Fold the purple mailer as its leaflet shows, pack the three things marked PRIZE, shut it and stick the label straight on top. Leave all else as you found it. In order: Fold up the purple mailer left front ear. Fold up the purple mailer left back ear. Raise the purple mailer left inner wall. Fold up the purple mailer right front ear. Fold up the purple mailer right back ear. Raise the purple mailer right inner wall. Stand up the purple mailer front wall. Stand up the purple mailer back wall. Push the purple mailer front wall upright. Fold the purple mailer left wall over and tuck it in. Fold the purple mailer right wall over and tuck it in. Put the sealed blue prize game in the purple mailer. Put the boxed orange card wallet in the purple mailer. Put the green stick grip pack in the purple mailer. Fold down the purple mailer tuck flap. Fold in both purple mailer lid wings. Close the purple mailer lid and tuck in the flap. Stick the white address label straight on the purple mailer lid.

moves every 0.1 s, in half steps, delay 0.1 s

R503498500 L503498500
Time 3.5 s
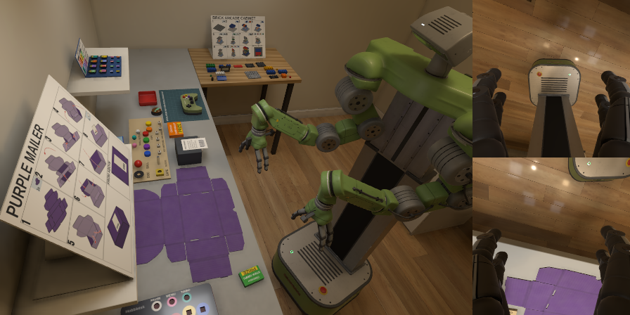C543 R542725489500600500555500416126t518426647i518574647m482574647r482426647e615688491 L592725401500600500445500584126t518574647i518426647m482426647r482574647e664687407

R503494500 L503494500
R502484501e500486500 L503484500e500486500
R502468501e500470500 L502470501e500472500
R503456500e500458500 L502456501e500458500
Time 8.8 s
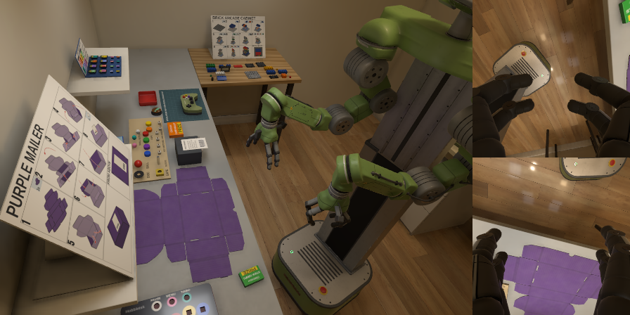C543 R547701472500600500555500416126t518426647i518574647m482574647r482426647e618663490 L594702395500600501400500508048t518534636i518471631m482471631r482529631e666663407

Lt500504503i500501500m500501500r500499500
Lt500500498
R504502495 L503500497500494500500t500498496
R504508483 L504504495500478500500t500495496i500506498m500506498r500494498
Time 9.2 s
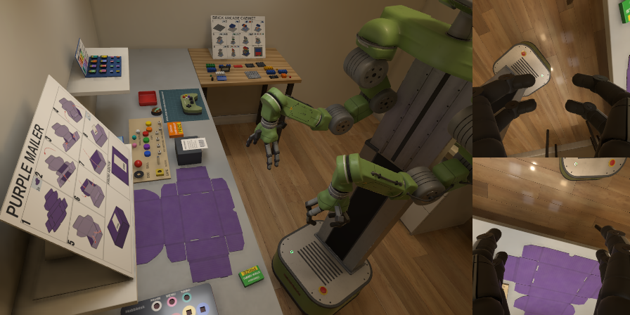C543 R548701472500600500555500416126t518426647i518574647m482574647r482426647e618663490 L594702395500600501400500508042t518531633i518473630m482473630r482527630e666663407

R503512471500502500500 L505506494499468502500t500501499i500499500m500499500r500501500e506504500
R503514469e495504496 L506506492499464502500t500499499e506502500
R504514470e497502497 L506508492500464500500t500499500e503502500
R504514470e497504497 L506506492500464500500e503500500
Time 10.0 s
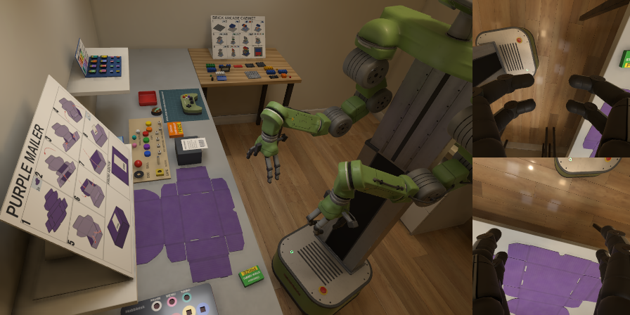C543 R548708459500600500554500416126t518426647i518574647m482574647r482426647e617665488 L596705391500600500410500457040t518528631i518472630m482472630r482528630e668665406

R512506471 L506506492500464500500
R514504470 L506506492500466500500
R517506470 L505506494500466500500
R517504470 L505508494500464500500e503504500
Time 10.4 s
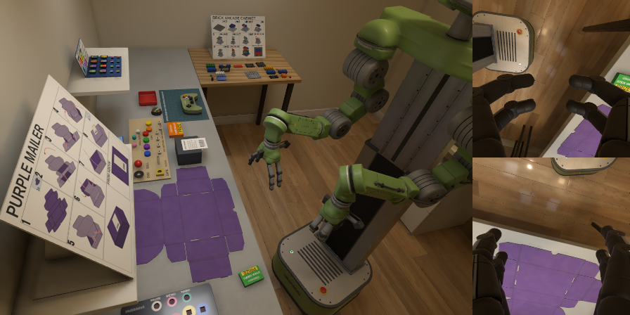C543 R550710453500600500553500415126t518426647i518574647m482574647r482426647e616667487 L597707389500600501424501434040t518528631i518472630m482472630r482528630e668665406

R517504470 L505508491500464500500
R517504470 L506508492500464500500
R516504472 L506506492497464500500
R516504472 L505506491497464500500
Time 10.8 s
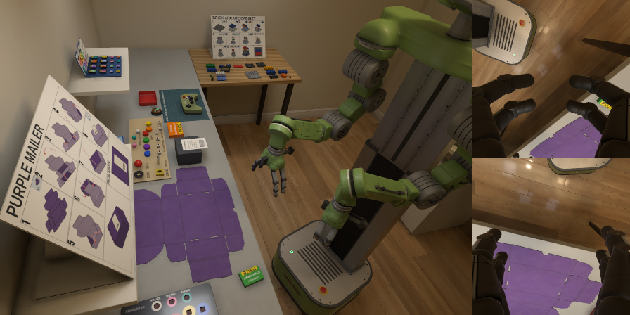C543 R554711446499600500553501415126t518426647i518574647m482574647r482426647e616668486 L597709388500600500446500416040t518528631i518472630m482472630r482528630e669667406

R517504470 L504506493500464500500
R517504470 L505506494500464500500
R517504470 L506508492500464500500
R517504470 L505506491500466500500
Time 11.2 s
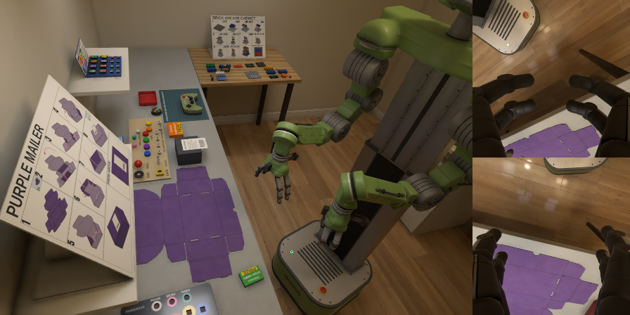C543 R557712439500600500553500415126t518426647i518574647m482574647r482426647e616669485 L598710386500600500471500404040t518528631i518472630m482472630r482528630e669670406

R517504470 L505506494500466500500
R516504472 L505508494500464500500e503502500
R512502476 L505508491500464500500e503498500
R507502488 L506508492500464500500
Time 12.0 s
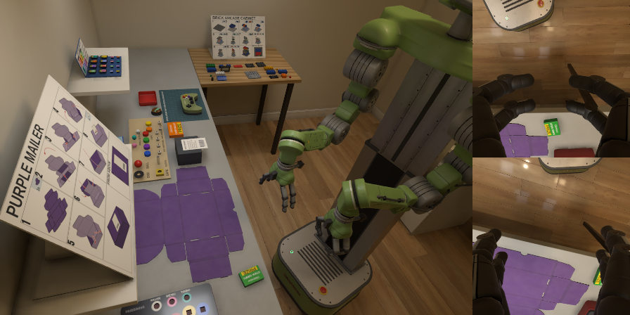C543 R561713431500600500553500415126t518426647i518574647m482574647r482426647e615670483 L600714382500600500526500403040t518528631i518472630m482472630r482528630e669673406

L505506494499466502500
L504506493499464502500
L505506494500470500500
hold
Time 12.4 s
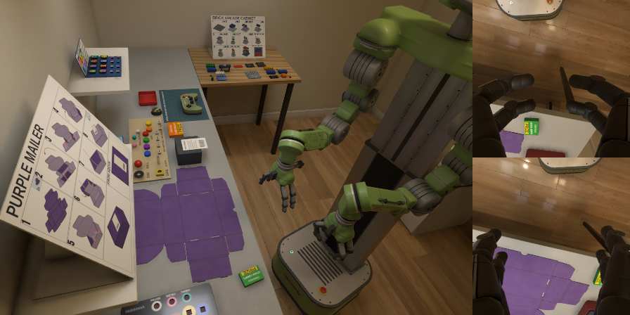C543 R561713431500600500553500415126t518426647i518574647m482574647r482426647e615671483 L600716380500600500550500414040t518528631i518472630m482472630r482528630e670675406

hold
L502500501500500500500
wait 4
L503498503
R503498503
hold
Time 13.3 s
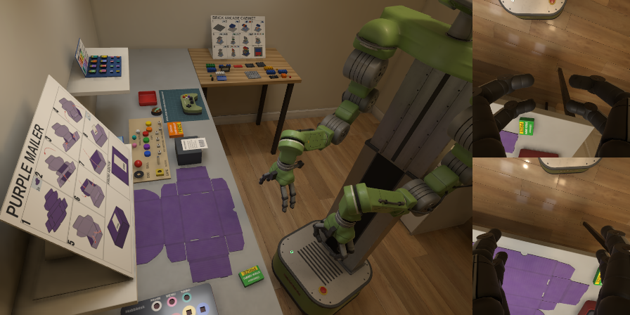C543 R561713431500600500553500415126t518426647i518574647m482574647r482426647e615671483 L601716380500600500553500415040t518528631i518472630m482472630r482528630e670676405

hold
hold
B502500499
B509498493
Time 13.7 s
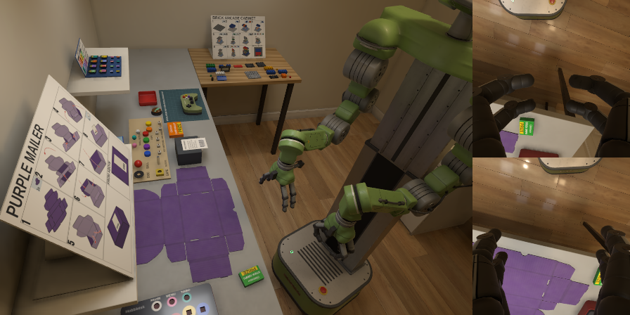C543 R561713432500600500553500415126t518426647i518574647m482574647r482426647e615670483 L601716380500600500553500415040t518528631i518472630m482472630r482528630e670676406

B518495486
B528492478
B537489471
B545487465
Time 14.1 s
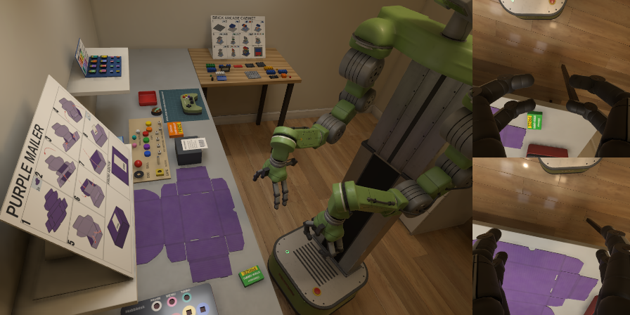C543 R552712434499600500549500413126t518426647i518574647m482574647r482426647e609670482 L589715381499600500549500413040t518528631i518472630m482472630r482528630e661676403

B550486462
B553485460
B553484459
B552484459
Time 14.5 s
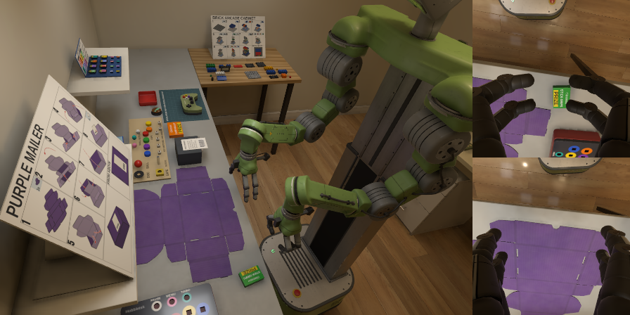C543 R525713442500600500538500408126t518426647i518574647m482574647r482426647e590670483 L556716384500600500538500408040t518528631i518472630m482472630r482528630e632676398

B550485460
R503498503 B545487464
B538489470
B530491477
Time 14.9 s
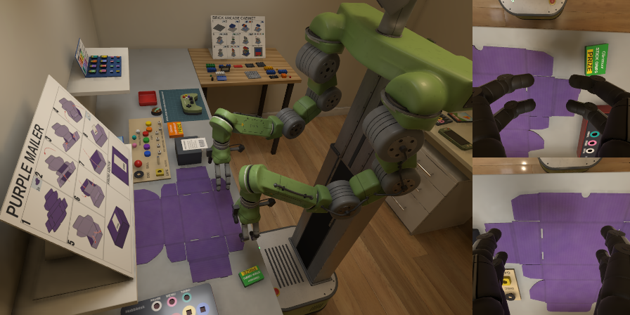C543 R503713453500600500527500404126t518426647i518574647m482574647r482426647e572670486 L526716392500600500527500404040t518528631i518472630m482472630r482528630e603676397

B522494483
B512497491
hold
hold
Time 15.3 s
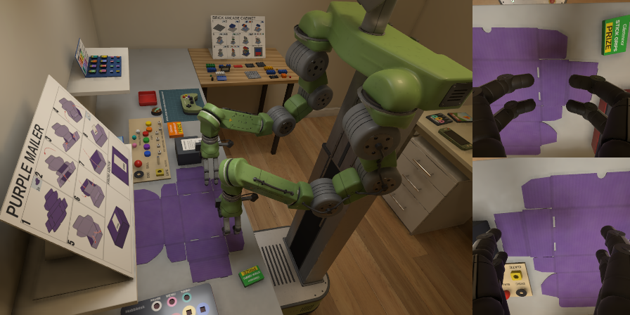C543 R494713458500600500523500403126t518426647i518574647m482574647r482426647e563670489 L515716396500600500523500403040t518528631i518472630m482472630r482528630e590676398

hold
hold
hold
hold
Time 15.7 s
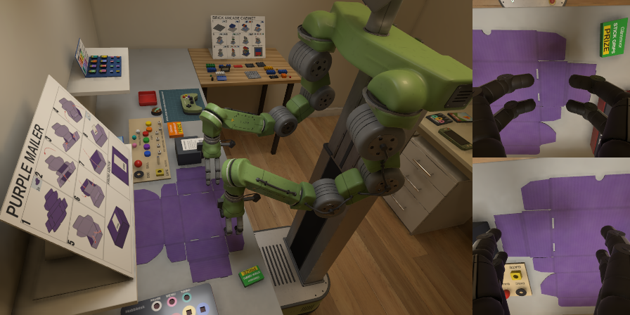C543 R496713457500600500523500403126t518426647i518574647m482574647r482426647e563670488 L517716396500600500523500403040t518528631i518472630m482472630r482528630e590676398

hold
hold
hold
hold
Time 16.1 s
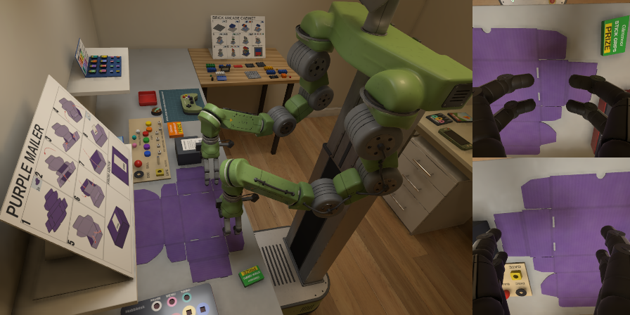C543 R495713458500600500523500403126t518426647i518574647m482574647r482426647e563670488 L516716396500600500523500403040t518528631i518472630m482472630r482528630e590676398

R484530484 L517532496506500502500
R467560467500498500500 L529566493513498503500
R463570461 L532578490516498503500
R464568462 L533576489515498504500
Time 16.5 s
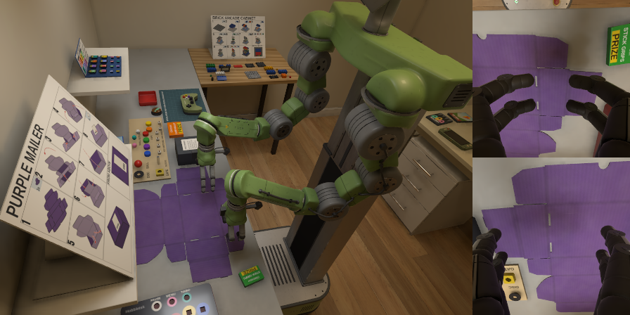C543 R490722453500600500524500403126t518426647i518574647m482574647r482426647e559673486 L520725395499600507524507403040t518528631i518472630m482472630r482528630e594680398

R467568465499498502500 L532572493512498505500
R473566470 L527566496510498503500
R486560483 L515558497
R497550495 L506548500
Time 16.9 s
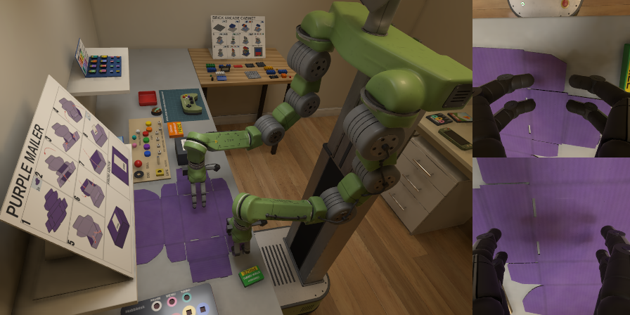C543 R483737446501600501525500403126t518426647i518574647m482574647r482426647e552678482 L526741393497599516525516404040t518528631i518472630m482472630r482528630e603685399

R500530500 L502528501
L502508501
R502500501
hold
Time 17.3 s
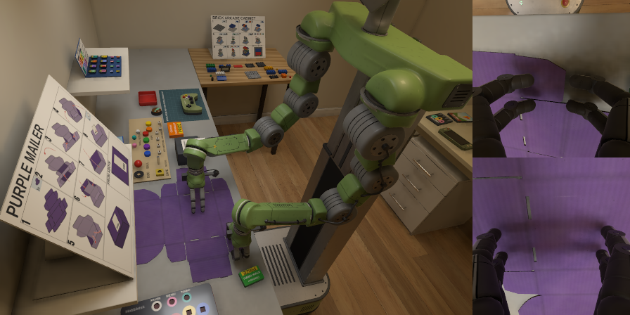C543 R483742446500600500525500403126t518426647i518574647m482574647r482426647e551680481 L526746394496599515525516404040t518528631i518472630m482472630r482528630e604686399

R502502501 L502500501
R502512501 L500506503
R500522500 L499510504
R499526502 L498512506
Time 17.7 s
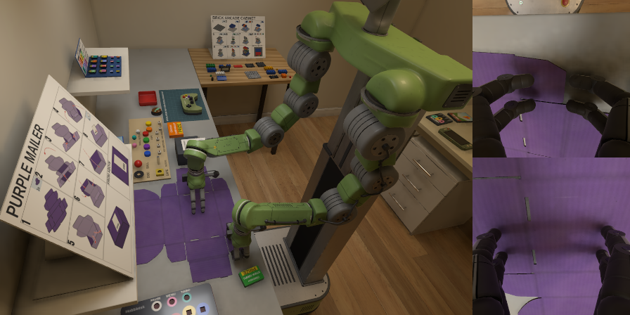C543 R483744446500600500525500403126t518426647i518574647m482574647r482426647e552680482 L526747394496599515525516404040t518528631i518472630m482472630r482528630e604687399

R502524501 L498512506
R503522503 L498508509499502502500
L497504513
L495502512
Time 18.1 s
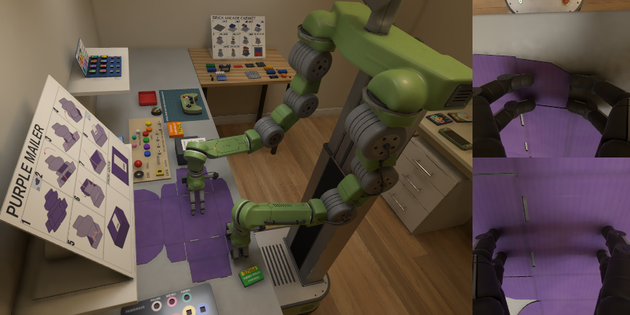C543 R483746445499600499525499403126t519425646i518574646m482574647r482425646e551680481 L525749395496599514524515404041t518529631i518472630m482472630r482529631e603687399

L496502507r500498500
Rt500502501 L496492507t500498500i500506498m500506498r500493498
Rr500502501 L496480507
L497470510
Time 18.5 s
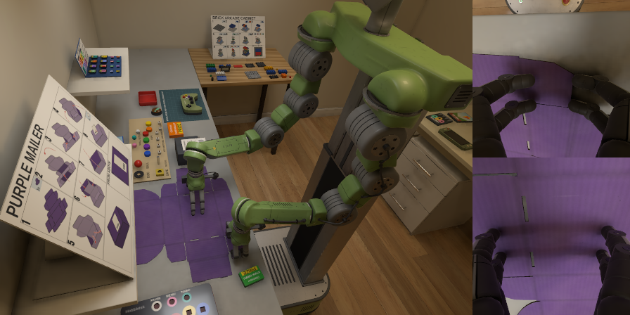C543 R483746445500600499525499403126t519425646i518574646m482574647r482425646e551680481 L525747396496599514524515404041t518532632i518475630m482475630r482531631e603687399

Rt499503501 L494466513
L493464520
Rr500503501 L491462526
L489464535
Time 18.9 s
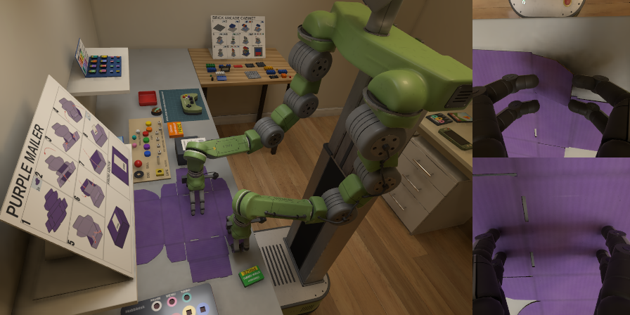C543 R483746445499600499525499403126t518425646i518574646m482574647r482425646e551680481 L525740398495599514524515404038t518532631i518478629m482478629r482531631e603686398

Rt500504502 L488470539
L487478544503500500500
L485486545t500496499r500493499
Rt500504502 L486496548t500496500i500501500m500501500r500493499
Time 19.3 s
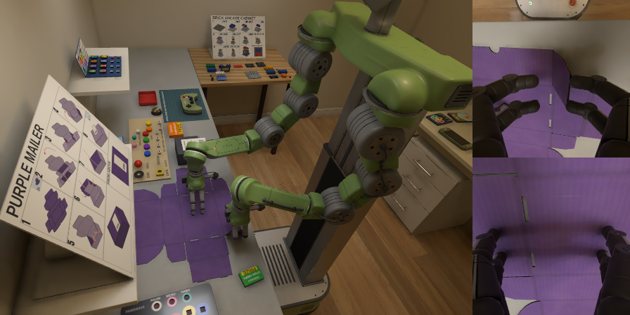C543 R483746445499600499525499403126t518425646i518574646m482574646r482425646e551680481 L523733406495599514524515404035t518528629i518478629m482478629r482526629e601685398

Ri500499501r500503502 L485504545r500497500
L487514544i500499501m500499501r500501501
Rt500504501 L487526544503500500500t500502502i500497501m500497501r500503502
Rr500503501 L488538542509500502500r500504502
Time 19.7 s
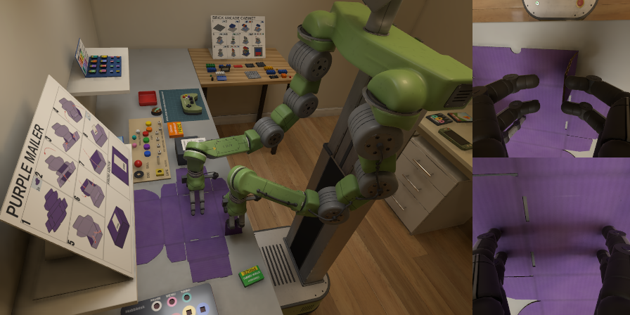C543 R483746446499600500525500403126t519426647i518575646m482575646r482426647e551680481 L520733416495599515524515404029t518523627i518478629m482478629r482521627e598685398

L489546538515500504500t500503502i500496501m500496501r500506503
Rt499504501i500498501m500499501 L489546532516500503500t500503501i500496501m500496501r500506502
L492546525513500503500
L494530513r500503501
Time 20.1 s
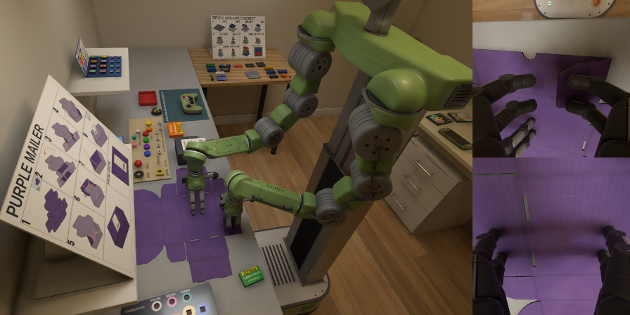C543 R483746446499600499525500403126t519426646i518575646m482575646r482426647e551680481 L518743424494597523524524406038t518527631i518474630m482474630r482527630e597688398

Ri500497501 L499504502
L501460490496500499500
Rm500498501r500503501 L504424477490500497500
L503420456487500497500
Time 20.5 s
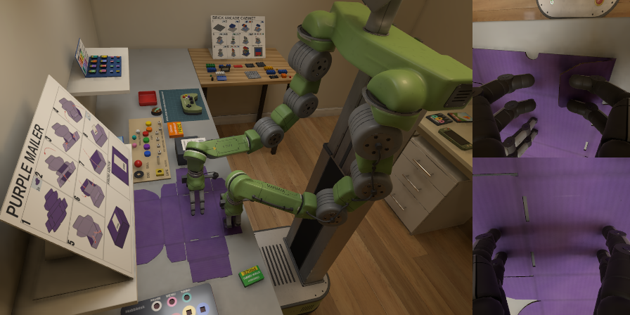C543 R483746446499600499525499403126t518426646i518575646m482575647r482426647e551680481 L518739424493597522524523406040t518528631i518473630m482473630r482529631e597688398

Rt499505502 L499436436488500495500r500499500
Ri500497501m500498500 L479464422491500495500
L456488416
L440502416
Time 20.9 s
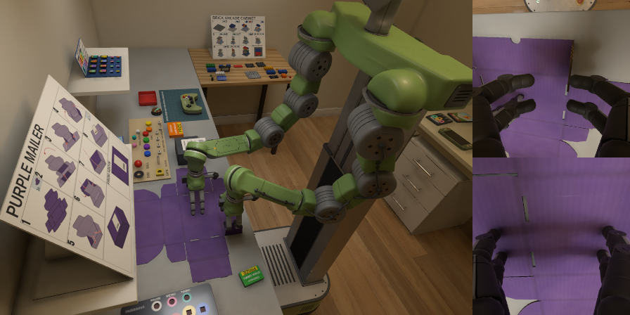C543 R483746445499600499525499403126t518426646i518575646m482574646r482426647e551680481 L516728409495599516524516404040t518528631i518473630m482473630r482528631e594684398

Ri500496502m500498501 L434508423
Rt500505503 L423518436
L417526446
L413528451
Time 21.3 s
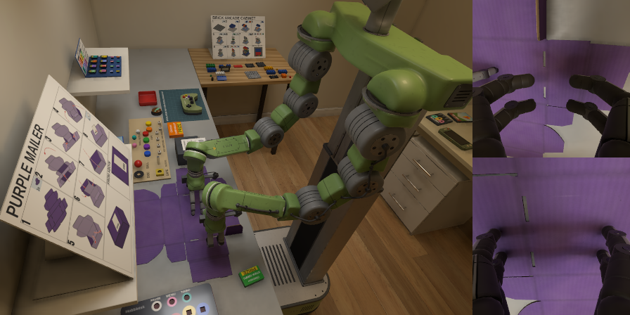C543 R483746445499600499525500403126t518426647i518574646m482574646r482426646e551680481 L500731394496599516524516404040t518528631i518473630m482473630r482528631e579683395

Rt500506502m500498501 L413530451
L418532455
R505522504 L426534461
L444544474
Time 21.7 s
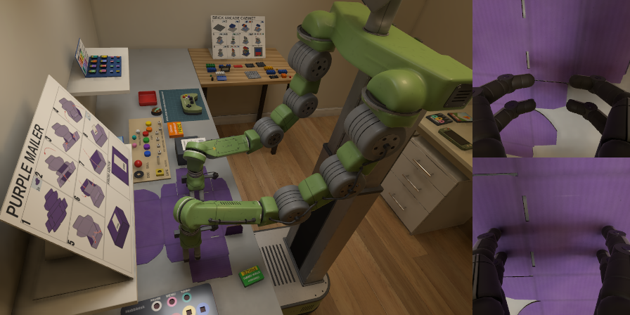C543 R483746445500600500525500403126t519426647i518575646m482574646r482426646e551680481 L482738384497599515524516404040t518528631i518473630m482473630r482528631e561678390

L463552488
Rt499506501m500497501 L484536497
hold
Ri500495501
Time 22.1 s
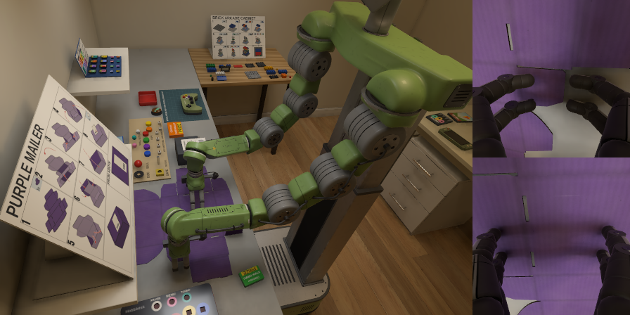C543 R483746445500600499525499403126t519426646i518575646m482574646r482426646e551680481 L476746381497599515524516404040t518528631i518473630m482473630r482528631e552675388

Rr500504501 L499500502
Ri500495502 L499502502
L497508503
Rt499506503r500504502 L496514505
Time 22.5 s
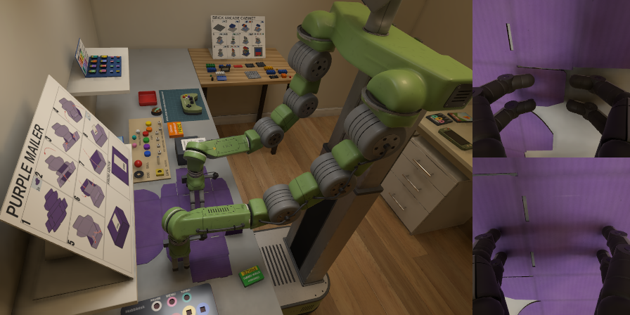C543 R483746445499600499525499403126t518426646i518575646m482574646r482426646e551680481 L476746381496599515524516404040t518528631i518473630m482473630r482528631e553675388

Rm500497502 L495516503
Ri500495502 L496514505
L494510510
Rt500507502i500495502 L496504515
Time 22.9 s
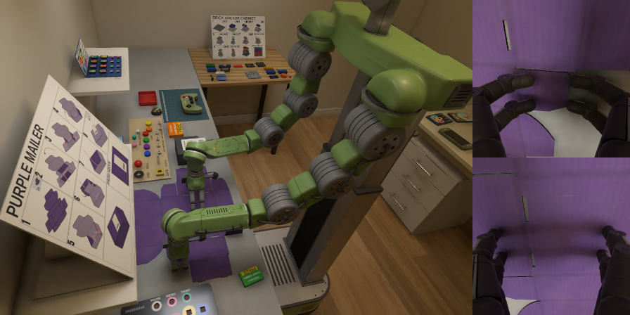C543 R483746445500600499525500403126t518426647i518574646m482574647r482426647e551680481 L475749382496599515524515404040t518528630i518473630m482473630r482528631e552675388

L497504513
Rm500497501 L497504510t500497500
L498494509503500500500r500497499
Rm500497501 L498482512r500496499
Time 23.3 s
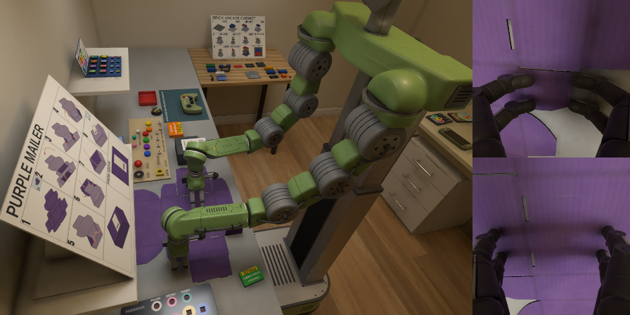C543 R483746445499600499525499403126t518425646i518574646m482574647r482426646e551680481 L474749383496599514525515404043t518531631i518473630m482473630r482531631e551675389

L497472513t500494499r500495499
Rt499507503 L497468516t500493498
Rm500497501 L496464523r500494498
Rt499508503r500505502 L493462530t500492497r500493498
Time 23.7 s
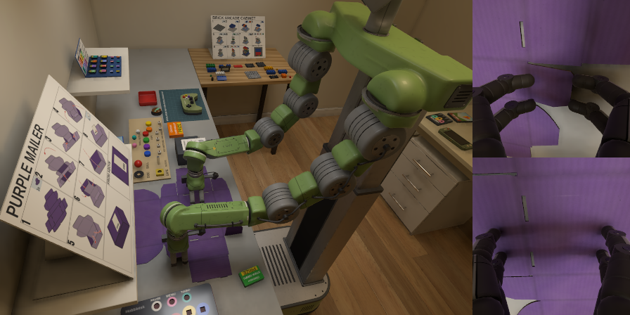C543 R483746445499600499525499403126t518425646i518574647m482574647r482425646e551680481 L474742384495599515525516404043t518532632i518473630m482473630r482531631e552675389

L492466538t500491497
Ri500495502 L491474542r500494499
L490482546t500493499
Rt500508503 L490488549
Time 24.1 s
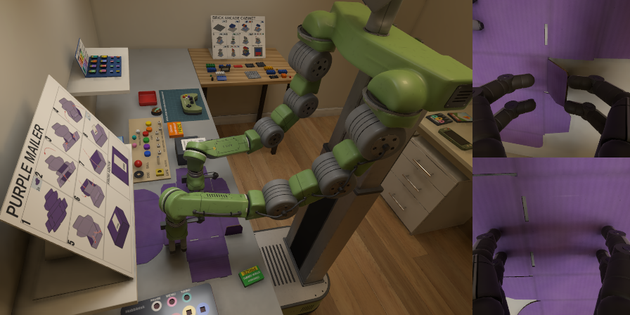C543 R483746445499600499524499403126t518426647i518574646m482574647r482426647e551680481 L472734391495599515524515404037t518525628i518473630m482473630r482524628e551673391

Rm500497501r500505502 L490498549t500498501r500501502
L489506548t500501502r500503503
L488516545t500503503r500505504
Ri500494503 L490528543t500505503r500506504
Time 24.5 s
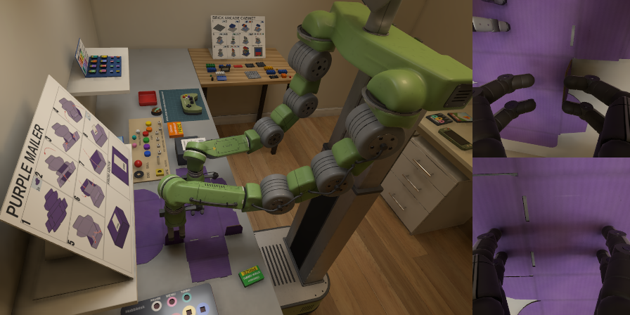C543 R483746446499600500525500403126t518426647i518575646m482574646r482426647e551680481 L470732401496599515524516404033t518521628i518473630m482473630r482522628e549672395

L489542541509500502500t500506503r500507504
L488546539515500504500t500505502r500504501
Rt500507502 L490546534515500504500t500503501r500501499
L494546526512500505500
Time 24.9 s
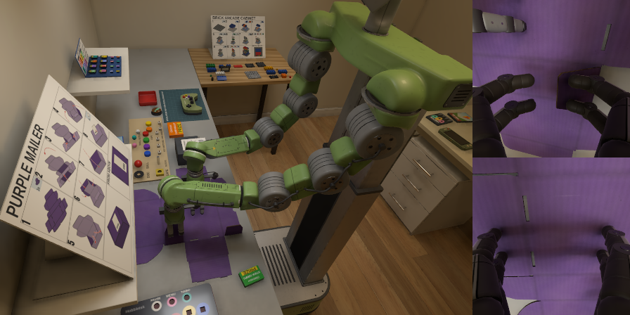C543 R482745446500600500525500403126t519426647i518575647m482574646r482426647e551680481 L467741410495598521524522405039t518528631i518473630m482473630r482528632e547673397

L498528514t500500499
L500502503
Ri500493502 L503462490496500499500
Rt499507502 L505424475491500498500
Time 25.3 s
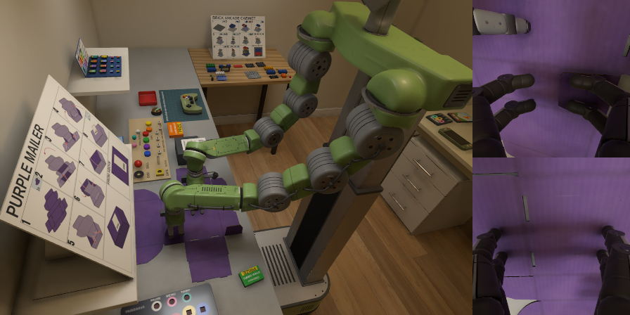C543 R482746446500600499525500403126t519426647i518575647m482574646r482426647e551680481 L467744412493597524524525406040t518528631i518473630m482473630r482528631e547673398

L518418457487500497500
L533436442485500496500
L558464437
L580488439
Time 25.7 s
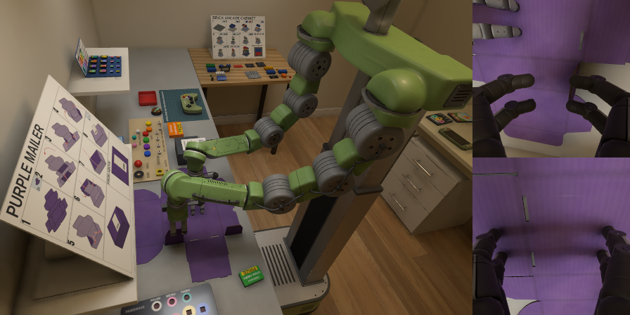C543 R482746446499600499525500403126t518426646i518575646m482574646r482426647e551680481 L472729402494599516524517404040t518528631i518473630m482473630r482528631e551673396

Rm500496502 L587502440
L586510439
L582518436
L579526434
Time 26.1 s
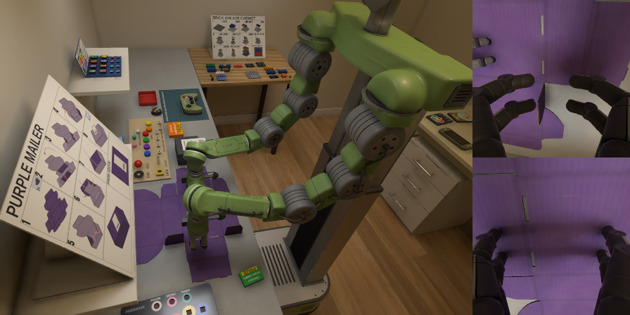C543 R483746445499600499525499403126t518426646i518574646m482574647r482426647e551680481 L491730389494599516524517404040t518528631i518473630m482473630r482528631e567680393

Re504506501 L578530432e562508495
Rr500504501 L577530434
L566534446500504497500
Rt500508503i500492502 L552542460498510499500
